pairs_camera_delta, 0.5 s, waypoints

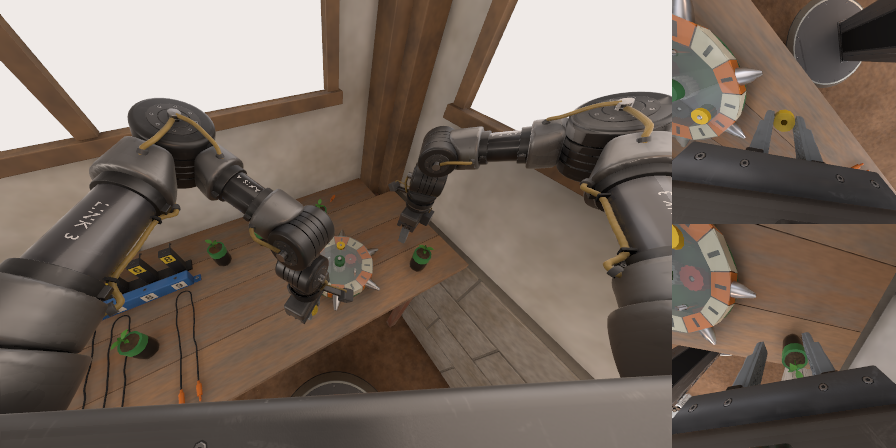R 219 27 694, 0 64 77, 60 -62 51, 50. L -61 213 564, 0 64 76, -46 68 -57, 27. Base. Head -3 50. Camera 1521, 0 -64 -77

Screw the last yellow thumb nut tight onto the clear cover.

R: position x=+0 y=+0 z=+0 | L: position x=+74 y=-64 z=+54 rotation rx=+0.5 ry=-33.7 rz=-40.7 grip=-27 | base forward=+0 left=+0 turn_left=+0.0 | head pan=+0.1 tilt=+0.0
